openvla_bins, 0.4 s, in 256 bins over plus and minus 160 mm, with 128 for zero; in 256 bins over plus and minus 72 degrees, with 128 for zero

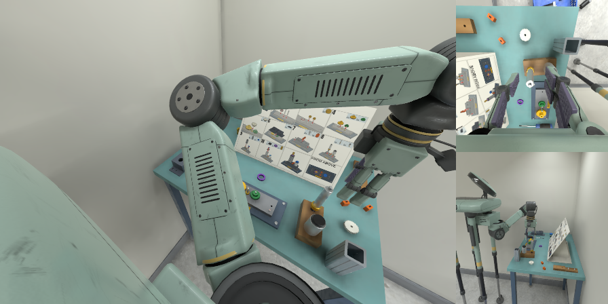R 288 80 353, -1 73 68, -54 57 -62, 49. Base. Camera 486, 0 -73 -68

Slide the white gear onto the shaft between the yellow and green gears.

179 164 137 128 128 128 104 128 128 128
